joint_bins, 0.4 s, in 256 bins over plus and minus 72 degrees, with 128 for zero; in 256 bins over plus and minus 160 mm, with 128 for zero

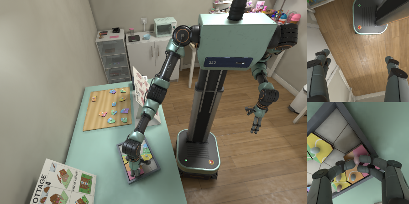R joints 29 22 47 20 -79 -12, 535 -448 33, 0 0 -100, 100 -5 0, 4, tips 0 -14 130, 12 10 131, -12 5 129. L joints -47 6 135 6 -88 1, 173 243 85, 0 -3 -100, -100 7 0, 126, tips 0 75 145, 12 -74 147, -12 -74 147. Torso joints 869. Base. Camera 902 -263 930, -71 -13 -69, -13 99 -5

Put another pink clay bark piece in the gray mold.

129 127 125 127 130 128 0 128 128 128 128 128 128 128 128 128 128 128 128 128 128 128 255 128 128 128 128 128 128 128 128 128 128 128 128 128
